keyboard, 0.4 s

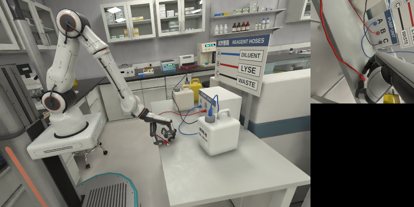R 7 493 611, 18 87 -45, 92 1 39, 13, tips 25 43 154, 25 91 156, 9 62 106, -14 57 94, -30 56 85. Base. Camera 495, -4 38 92, 99 11 0

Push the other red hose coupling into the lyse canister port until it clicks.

> d1 f1 x4 thumb 0 4 1 index 0 -3 1
